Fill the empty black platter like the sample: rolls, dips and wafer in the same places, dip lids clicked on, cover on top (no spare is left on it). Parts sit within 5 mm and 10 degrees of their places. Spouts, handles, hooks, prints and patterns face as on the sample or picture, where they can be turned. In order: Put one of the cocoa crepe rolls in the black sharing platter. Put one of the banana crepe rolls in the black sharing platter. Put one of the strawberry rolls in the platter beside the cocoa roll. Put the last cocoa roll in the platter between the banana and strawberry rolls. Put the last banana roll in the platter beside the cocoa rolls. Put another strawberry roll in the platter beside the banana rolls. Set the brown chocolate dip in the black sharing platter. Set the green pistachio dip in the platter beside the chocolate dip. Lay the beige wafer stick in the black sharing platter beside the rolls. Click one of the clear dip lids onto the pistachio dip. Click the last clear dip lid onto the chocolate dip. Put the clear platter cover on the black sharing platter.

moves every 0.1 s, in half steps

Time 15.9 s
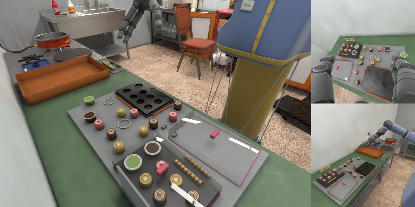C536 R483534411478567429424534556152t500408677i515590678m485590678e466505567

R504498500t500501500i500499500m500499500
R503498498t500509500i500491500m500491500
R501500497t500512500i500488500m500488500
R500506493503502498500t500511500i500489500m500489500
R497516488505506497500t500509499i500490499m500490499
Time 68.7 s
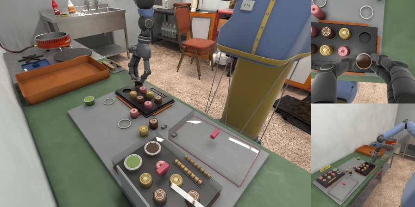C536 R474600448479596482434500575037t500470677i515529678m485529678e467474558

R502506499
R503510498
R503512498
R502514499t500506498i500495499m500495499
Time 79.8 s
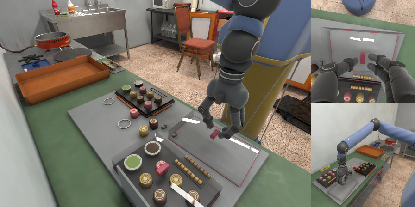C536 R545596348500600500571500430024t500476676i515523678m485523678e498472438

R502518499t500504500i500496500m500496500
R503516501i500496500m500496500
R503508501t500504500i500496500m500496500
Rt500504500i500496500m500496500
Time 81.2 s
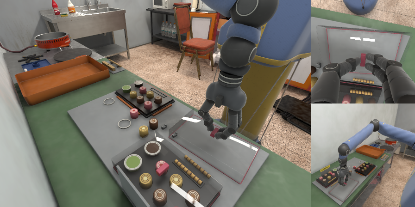C536 R546600351499600499573500432011t500482676i515516678m485516678e497474438

R506498513500494500500
hold
R504498502t500505499i500496499m500497499
Rt500502500i500499500m500499500
R503498501t500499500i500501500m500501500
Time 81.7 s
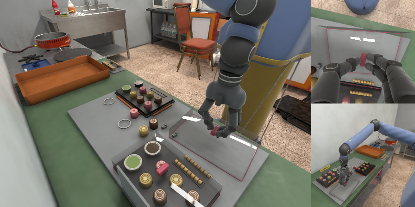C536 R546600352499600499575500433012t500482677i515517678m485516678e496473439

Rt500498500i500502500m500502500
Rt500496500i500503500m500503500
Rt500496500i500504500m500504500
Rt500493500i500507500m500507500
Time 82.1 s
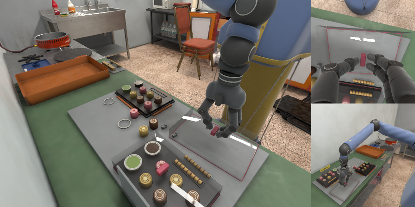C536 R546600352499600499575500433019t500478677i515520678m485520678e496473439

Rm500506500
hold
Ri500502500
Rm500501500
R503496501
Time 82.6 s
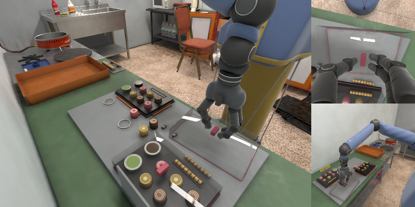C536 R546600352499600499575500433029t500473677i515525678m485525678e496473439

R503494501
R503486501
R503476501
R502470499e506480501
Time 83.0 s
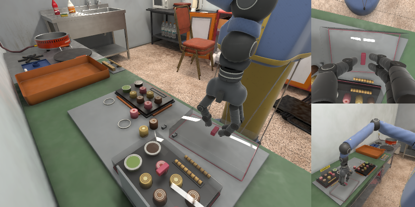C536 R546596352499600499575500433029t500473677i515525678m485525678e496472440

R503468498
R503474498
R502484499
R502492499
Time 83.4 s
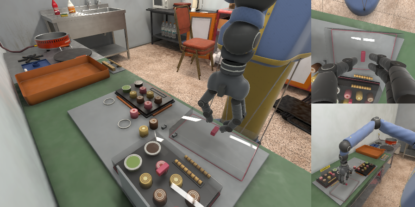C536 R546592352499600499575500433029t500473677i515525678m485525678e497468441

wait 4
Rt500499500i500501500m500501500
Rt500490503i500510503m500510503
Rt500473507i500530506m500530506
Rt500448504i500545504m500545504
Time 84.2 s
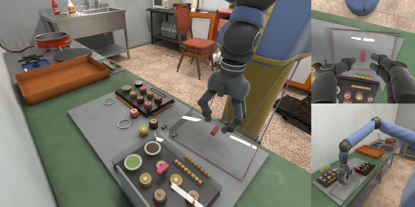C536 R546592352499600499575500433049t500463680i515535681m485535681e497468441

Rt500449498i500554497m500554497
Rt500463494i500539494m500539494
Rt500481494
Rt500490496i500508497m500508497
